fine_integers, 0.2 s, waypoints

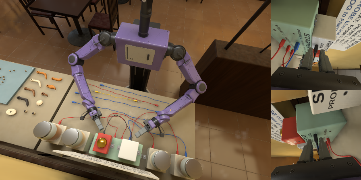R 613 -151 103, 71 70 -9, -6 -6 -100, 21. L 616 100 172, 72 -69 -8, 5 -6 100, 21. Base. Camera 745 72 993, -47 -6 -88, -21 98 5
61301,-15130,10328,-15590,6560,-6030,2088,61567,10036,17232,15513,6567,6146,2089,0,0,0

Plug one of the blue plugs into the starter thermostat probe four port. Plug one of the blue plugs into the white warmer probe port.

60833,-15829,10798,-17348,7542,-5479,2141,61449,9792,17561,16834,8230,6456,2089,-6,1,0
